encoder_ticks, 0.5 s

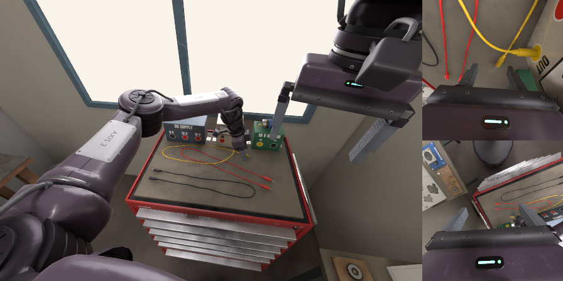R joints 159 13 -113 98 -80 65 166, 375 -32 407, 0 0 -100, 0 100 0, 110. L joints 90 22 -106 56 -59 22 55, 651 110 44, 10 -36 -93, 97 26 0, 62. Torso joints 847. Base. Camera 132 36 591, 66 31 -69, 42 -91 0
3862,2197,757,3161,1136,2793,3932,110,3077,2302,838,2686,1382,2304,2671,62,847,0,0,2048

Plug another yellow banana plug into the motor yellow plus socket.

3862,2197,757,3162,1136,2793,3933,110,3042,2292,833,2660,1411,2302,2653,66,847,0,0,2048
